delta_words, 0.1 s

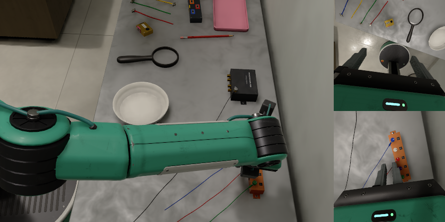R 179 708 406, 5 94 33, 98 0 -18, 14. L -124 456 918, 0 100 0, 10 0 -99, 110. Camera 757, 0 79 62, 100 0 0

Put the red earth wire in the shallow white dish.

R left 5 near 4 tipaway 5 cw 23 tipright 2 L right 0 tipaway 0
